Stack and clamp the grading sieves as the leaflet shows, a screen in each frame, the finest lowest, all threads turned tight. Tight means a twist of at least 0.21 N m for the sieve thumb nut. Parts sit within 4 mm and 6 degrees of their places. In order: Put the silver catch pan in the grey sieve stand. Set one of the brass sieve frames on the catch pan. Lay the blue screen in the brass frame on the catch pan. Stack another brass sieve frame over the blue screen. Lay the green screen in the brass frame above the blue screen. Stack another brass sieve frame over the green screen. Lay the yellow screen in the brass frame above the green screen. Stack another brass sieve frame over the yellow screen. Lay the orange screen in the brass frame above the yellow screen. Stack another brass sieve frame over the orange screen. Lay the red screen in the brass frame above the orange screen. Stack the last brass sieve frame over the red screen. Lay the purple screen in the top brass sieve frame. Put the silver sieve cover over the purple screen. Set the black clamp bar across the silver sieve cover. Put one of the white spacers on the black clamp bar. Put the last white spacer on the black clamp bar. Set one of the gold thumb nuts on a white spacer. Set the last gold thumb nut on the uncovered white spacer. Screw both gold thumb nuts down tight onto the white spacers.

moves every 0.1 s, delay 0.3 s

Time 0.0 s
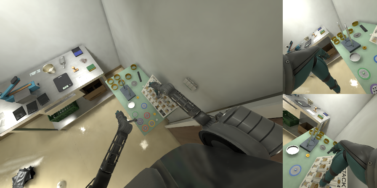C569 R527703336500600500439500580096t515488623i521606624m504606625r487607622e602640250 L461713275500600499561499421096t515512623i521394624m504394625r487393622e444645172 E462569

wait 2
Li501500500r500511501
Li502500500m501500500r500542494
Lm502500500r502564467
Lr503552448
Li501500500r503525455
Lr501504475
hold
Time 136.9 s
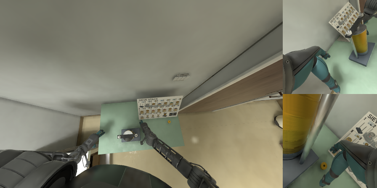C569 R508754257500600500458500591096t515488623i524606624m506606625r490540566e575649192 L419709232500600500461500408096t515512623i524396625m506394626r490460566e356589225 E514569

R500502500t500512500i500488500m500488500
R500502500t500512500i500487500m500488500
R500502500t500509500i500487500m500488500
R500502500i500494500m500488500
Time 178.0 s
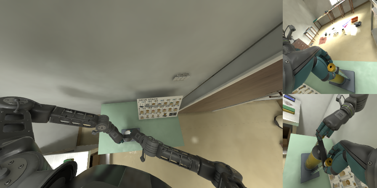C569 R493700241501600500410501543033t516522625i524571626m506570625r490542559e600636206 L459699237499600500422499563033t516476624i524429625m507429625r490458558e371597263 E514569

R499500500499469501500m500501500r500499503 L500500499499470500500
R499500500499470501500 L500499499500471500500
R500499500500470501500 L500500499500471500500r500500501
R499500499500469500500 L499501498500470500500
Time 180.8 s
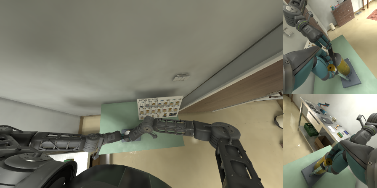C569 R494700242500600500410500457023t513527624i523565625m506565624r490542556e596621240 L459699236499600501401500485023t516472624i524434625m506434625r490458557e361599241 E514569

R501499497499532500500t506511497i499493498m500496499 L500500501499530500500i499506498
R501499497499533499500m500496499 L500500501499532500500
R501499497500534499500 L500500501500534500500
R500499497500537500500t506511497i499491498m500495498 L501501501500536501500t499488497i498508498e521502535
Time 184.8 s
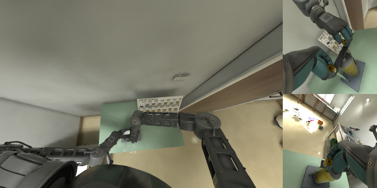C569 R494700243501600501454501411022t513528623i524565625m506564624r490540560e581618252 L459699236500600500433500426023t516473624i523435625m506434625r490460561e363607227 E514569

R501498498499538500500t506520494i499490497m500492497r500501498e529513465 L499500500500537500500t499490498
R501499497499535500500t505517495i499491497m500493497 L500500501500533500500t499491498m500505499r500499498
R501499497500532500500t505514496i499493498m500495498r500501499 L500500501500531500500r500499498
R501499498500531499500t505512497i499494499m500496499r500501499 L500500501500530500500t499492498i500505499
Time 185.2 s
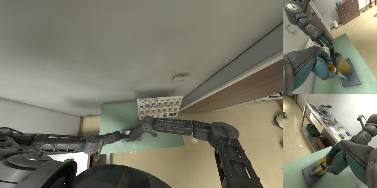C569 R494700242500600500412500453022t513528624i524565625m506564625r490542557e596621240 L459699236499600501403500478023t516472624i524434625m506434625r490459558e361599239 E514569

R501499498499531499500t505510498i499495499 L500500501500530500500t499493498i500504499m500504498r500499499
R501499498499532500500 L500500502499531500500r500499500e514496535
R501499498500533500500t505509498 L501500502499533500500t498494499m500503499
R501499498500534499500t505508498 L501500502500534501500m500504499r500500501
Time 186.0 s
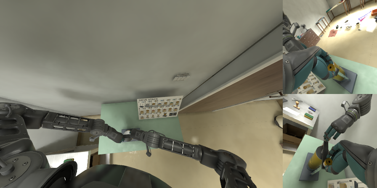C569 R493700242501600500406501534023t514528624i524566625m506565625r490543556e602633213 L459699236500600500418500557024t516472625i524434625m507434625r490457556e369597260 E514569

R500500498500548500500t502507499i499496499m500497499 L502500502500547501500t498497499i499502499m500502499r500499500
R500500498500529499500t500501500i500499500m500499500 L502500502500528501500t500499500i500501500m500501500r500500501
R500500499501504499500t500498500i500502500m500502500 L501500502500504500500t500501500i500498500m500498500
R500500499501476500500t500496500i500504500m500504500e524493524 L500501501500476500500t500504500i500497500m500496500
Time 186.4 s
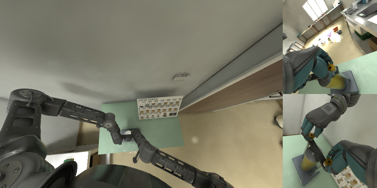C569 R493700241500600499452501588023t515528624i524566625m506565625r490543556e591643186 L459699237501600500476500597024t516472624i524434625m507434625r490457556e382600275 E514569

R501500499501455501500t501496500 L500501500500456500500t500505500i500496500m500495500
R501499500500446501500t500498500 L499500500500447500500m500497500
R500499500500446501500 L498499499500447500500i500497500
R500499501500453502500 L498499499499453500500t500501500i499499500r500502504
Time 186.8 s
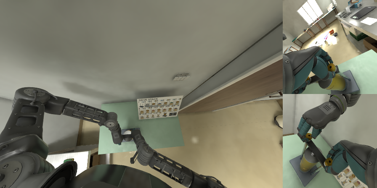C569 R493700241501600500438500579030t515524624i524570625m506569625r490543556e592642188 L459700237500600500460500592031t516476624i525430626m507430625r490457557e381600274 E514569

R501499501500461502500e514475560 L499499498499461499500i499500500r500502506
R501499500499465501500t500499500i500501500m500501500r500499504 L500500498500466499500t499500500r500502506
R500499500499467501500r500497506 L500500498500468500500r500501505
R499500500500469501500r500498506 L499500499500469500500
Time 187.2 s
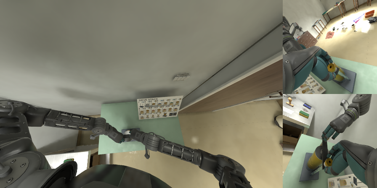C569 R494700241500600501403500525031t515524624i524570626m506570625r490543556e602633213 L459700237500600500412500548035t516478624i524428626m507428625r490459560e368596259 E514569

R499500500500471501500r500499504 L500500499500471500500r500500502
R499500500500471500500r500500503 L499500499500472500500
R500499501500470500500m501501500r500500503 L500500499500470500500
R499500500500465501500r500500503 L500500498500466500500r500500501
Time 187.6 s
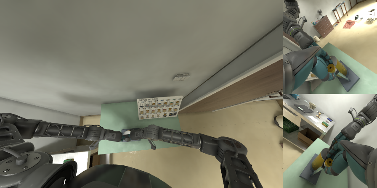C569 R494700241500600501402500481033t515523624i524571626m506570625r490541562e601625231 L459699236500600500400500506035t515478624i524428626m507428625r490460565e363597247 E514569

R499500500500461501500 L501500498500461500500
R499500501500457501500 L501500499500457500500e503518473
R499500500500450501500 L502500500501449499500
R498501500500443501500t500504500i500494500m500495500 L502500501501443499500t500495500i500506500m500505500
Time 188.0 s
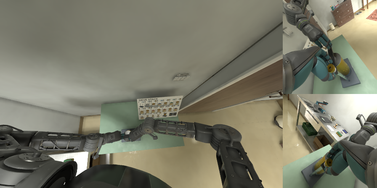C569 R494700242500600501422500438033t515523624i524571626m507571625r490540566e592620244 L459699236499600499408499460034t515478624i524428626m507428625r490460566e361601236 E514569

R498500500500443501500 L501501499500442500500
R498500500500450501500t500500501i500494500e452492520 L501501499500450500500t500495500i500506500m500505500e523536460
R499500500500469500500t500502500i499498500m499500500 L501500499500469500500t500496499i500502499m500501499
Rt501513497i499495498m499496498r500500498 Lt501490497i499505498m499504498r500500498
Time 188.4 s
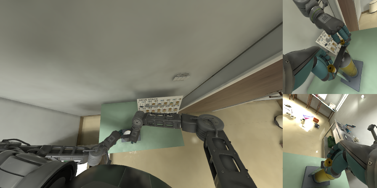C569 R494701242500600500475500403030t515524624i524569626m507569625r490540566e579618252 L459699236500600500451500413030t515476624i524431626m507431625r490460566e364609225 E514569

Rt502523493i498490496m499491496r500500497 L500500499500498501500t502484496i499507498m499507497r500500497
Rt502524492i498489496m500490496 Lt501490498i499505499m500504499
Ri498486496m500492497r500500497 Lt501489497i499506498m500505498r500500497
R501500499500504500500t503521493i499487496m500493498r500500497 L500500500500505500500i499506498r500500497
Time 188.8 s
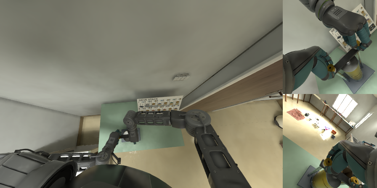C569 R493700243500600500511500401024t515526624i524565625m506565624r490541565e566616257 L459699236500600500486500401024t515472624i524434625m506433625r490460565e370618215 E514569

R501500499500519500500t503521494 L500500500500520500500i499507498m500506498
R501500499500536499500t503520494i498488496m500495498r500500497 L500500500500537500500r500500497
R502499499500548499500t504518495i498490497m500496499 L500500499500549500500
R502499499500552499500t505515496i498493498m500497499r500501497e549504478 L499500499500553500500t501486497i499507499r500499497
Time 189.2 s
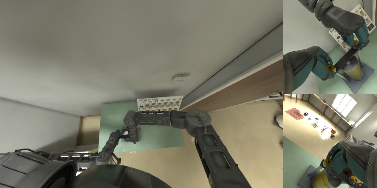C569 R493700243500600500502500400021t513527624i524564625m506562623r490541561e569617257 L459699236500600500476500403023t515472624i524435625m506434624r490460561e368617217 E514569

R502499499499553499500t505512497i499494499m500498500 L499500499499553500500t501484496i499508498m500506498
R502499498499551499500t506510498i499495499m500498500r500501498 L499500500499551500500t501483496i499509498m500507498r500499498
R502499497499544500500t505509498i499494498m500498499r500501499 L500500500500544500500t500485496r500499498
R502499497499537500500t505508498i499494498r500501499 L500500500500536500500t500488497i499508498m500506498
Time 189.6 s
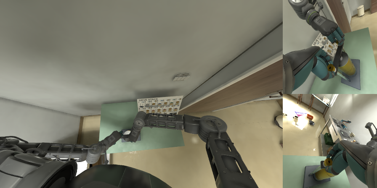C569 R493700243501600501438501421022t513527624i524565625m506564624r490541557e586619248 L459700236499600500419500442022t516471624i524434625m506434625r490459558e362604232 E514569

R501499498499532500500r500501499 L500500500499532500500t499490497i499506498m500505498r500499499
R501499498500531500500t504510498i499494499m500495499 L500500501499530499500t499493498i499504499m500503499r500498499
R501499498500530500500t505514497i499492498m500494498 L500500501500529499500t499495499i499503499m500502500r500499500
R501500498500529500500t504516496i499491497m500493497 L500500501501529500500i499504499r500500501
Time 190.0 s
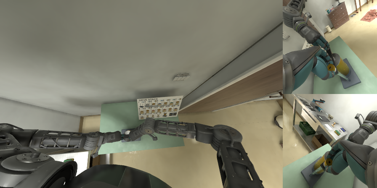C569 R494700242500600500408500460023t514527624i524565625m506565624r490542556e596620241 L459700236499600500401499488022t516472624i524435625m506434625r490458556e361599240 E514569

R501500499499529499500t504515496m500492497 L501500501500529501500t499493498i499506499m500504499e514497534
R501500498499533499500t504513497i499491498 L501500501500533501500t498493498
R500499499500538500500t504512497i498492498 L501500501500538501500i499505499m500503499
R501500498500542500500m500493498 L501501501500543500500t497494499
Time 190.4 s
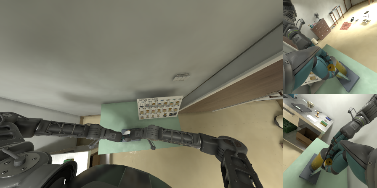C569 R494700242500600500400500504022t514528624i524564625m506565624r490543556e602628225 L459700236500600500406500533023t516472624i524434626m506434625r490457556e366597254 E514569

R500500499500547499500t504511498 L501501501500548501500
R501500499499551499500t504510498i499493498m500494498 L502501501500552501500
R501500499500551499500t504509498m500495498e464521439 L502501501500552501500t497495499i500505499
R501501499500545499500t503506499i499496499m500497499 L502501501500546500500t498497499i500503499m500502499
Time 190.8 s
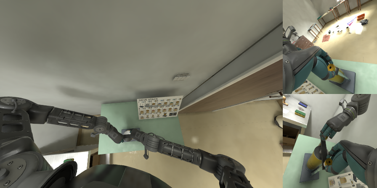C569 R493700241500600500417500556022t515528624i524565625m506565625r490543556e599638201 L459700236500600500439500579023t516472624i524434626m506434625r490457557e376598269 E514569

R501501499500529499500t500502500i499499500m500499500 L502501501500529500500t500499500i500501500m500501500
R501500499500508500500t499499500i500501500m500501500 L501501501501508501500t501501500i499499500m500499500
R501500499501483500500t499496500i500503500m500503500 L500500501501483501500t500503500i499497500m500496500
R501500499501465500500t500495500i500504500m500504500e531488536 L500500500500463500500t500506500i499495500m500495500e468492477
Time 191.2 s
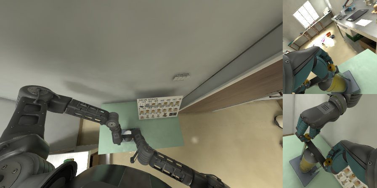C569 R493700241500600499462500593023t515527624i524566626m506566625r490543556e586645182 L459700237501600499494501600024t515472625i524433626m506434625r490457557e390601281 E514569

R500500499501453500500 L499500500500451500500t500505500i500496499m500495500r500501504
R500499500500450501500m500502500 L499500499500448500500t500503500i500498499m500498500r500502506
R500499500500452502500i500502500r500500501 L499500498500452499500r500502507
R500499501500457502500r500499502 L499500499500456499500i500501500r500501505
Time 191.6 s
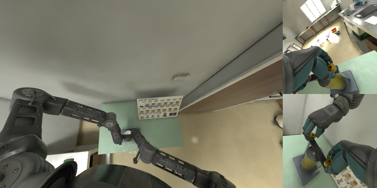C569 R493700241501600500429500571032t515523624i524570626m506570625r490543556e596641193 L459700237499600500454499589034t515477625i523428626m506429625r490458557e380599274 E514569

R501500501500462501500r500499505e508473561 L499499499500461499500r500500503
R500499501499467501500r500499505 L499499498499466499500r500500502
R500500501499470500500r500499506 L499499498499470499500
R499500500500471500500r500499505 L500500499500471500500
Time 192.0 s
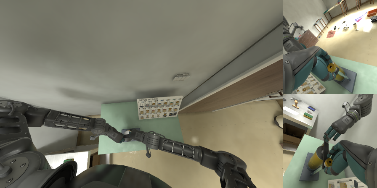C569 R494700241500600501402500517034t515522625i524572626m506571625r490542558e603631218 L459700237499600500410499544035t515478625i524428625m506428625r490460565e368596259 E514569

R499500500500471501500r500499504 L500500498500471500500
R499499500499472501500 L500501499500471500500
R500500500499472501500 L499501499500470500500
R499500500500470501500r500500501 L500500499500469500500
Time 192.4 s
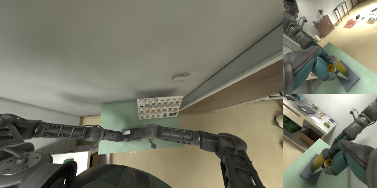C569 R494700242501600501402501481034t515522625i524572626m506571625r490541564e601624232 L459699236500600500400500509035t515478625i524429625m506428625r490460566e364597249 E514569

R499500500500464501500 L501500498500463500500
R499500501500457501500 L502500500500455500500e503519472
R499500501501451501500 L502500499501449500500
R499500501501448501500t500503500i500496500m500498501 L502500500501446500500t500497500i500502500m500503500
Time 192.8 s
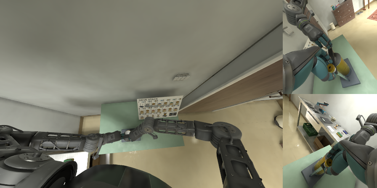C569 R494700242500600500418500443034t515522625i524572626m506571625r490540566e594618244 L459700236500600499406499467035t515478625i524429625m506428625r490460566e361599238 E514569

R498500500501449501500t500506500i500493500m500496501 L501501499500447500500t500494500i500505500m500505500
R498501500500453501500m500495500e454494518 L501500500500450500500m500505500e522535462
R499501500500467500500t500501499i500498499m500499499 L501500499500465500500t499496500i500505500m500505500
R499500500500485500500t500507498i499497498m500498498r500500499 L501500499501484500500t500496499i500501500m500502499
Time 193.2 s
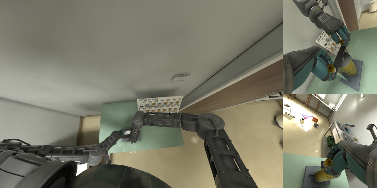C569 R493701243500600500480500402030t515524625i524568626m506569626r490540566e574617255 L459700236500600500459500409030t516476625i524430625m506431625r490460566e366613221 E514569

R500500500t501512497i499495498m500496498r500500497 Lt501488497i499504499m500505498r500500498
Rt501514497i499494499 Lt502482495i499506498m499508497r500500497
R500500499500513500500t501511498r500500497 L500501500499513501500t502485496m499507497
R501500499500530499500t501513497i499492498m500497499r500500497 L500500500500531501500t502485496i499507498m500509497r500500497
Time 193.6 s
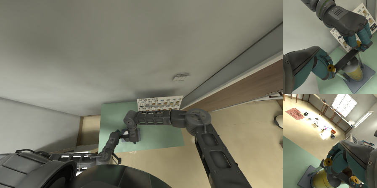C569 R493701243500600500510500400024t515526624i523566625m506566624r490540565e566615258 L460700236500600501489501401025t515473624i524433625m506433625r490460565e370619214 E514569

R501500499500544499500t502515496i499492498m500496499 L499500500500545500500t501487497m500508498r500500497
R502499499499550499500r500500497e547504481 L500500500500552500500t500486496
R502499498499553499500t504517496i499491498m500495499r500500497 L500500500499555500500t499486496r500500497
R502499498499554499500t505517495 L499500499499555500500t499487497i499506499m500506498
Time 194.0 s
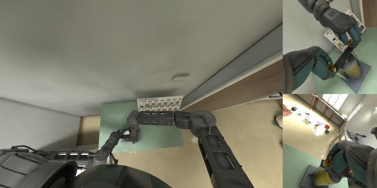C569 R493701243500600500476501403022t513527624i524565625m506564624r490541561e575617255 L459700236500600500455500411023t516472624i524434625m506434625r490460561e365612222 E514569

R501499497499549499500t506516496r500501497 L499500500500549499500t499488497i499505499m500505498r500499497
R501499497499540500500t506513497i499493498m500496499 L499500500500540499500t498489497
R501499497499534500500t506510498i499494498m500497499 L500500500500534500500t498491498i500505499m501504499r500499498
R501499497500532500500t506508498i499495498m500498499r500501499 L500500501500532500500t498492498m501504498r500499499
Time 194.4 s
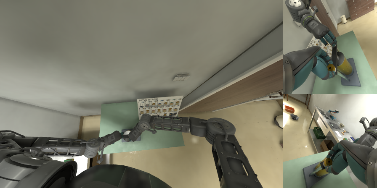C569 R494701243501600500418501443022t512528624i524565626m506564625r490541558e592618245 L459700236499600500407500465023t516472624i523434625m506434625r490459558e361601236 E514569

R501499497500530500500t506507499i499496499 L500500501500531500500t497493498i500504499
R501499498500529500500 L500500501500529500500r500498499
R500500499500529499500t503508499i499495499m500495499 L501500501500529500500t497493498m500504499r500499500
R500500498500532499500t503509498i499493498m500495498r500501500 L501500501499531500500t498493498
